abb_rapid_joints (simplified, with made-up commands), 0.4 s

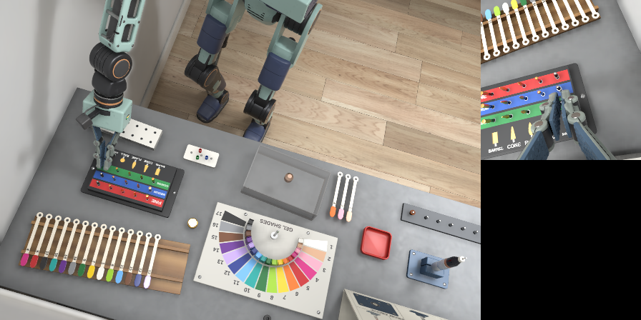R joints 22 54 19 90 -2 11 -29, 702 -48 67, 47 14 -87, 29 -96 1, 4. Torso joints 396. Base. Camera 942 356 1161, -37 -10 -92, -53 84 11
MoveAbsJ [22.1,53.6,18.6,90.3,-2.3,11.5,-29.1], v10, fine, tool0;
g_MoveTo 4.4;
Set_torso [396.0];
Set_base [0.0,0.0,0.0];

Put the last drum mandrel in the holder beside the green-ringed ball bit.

MoveAbsJ [22.0,54.3,18.5,90.1,-2.3,11.0,-29.2], v20, fine, tool0;
g_MoveTo 19.6;
Set_base [-0.1,0.0,0.0];
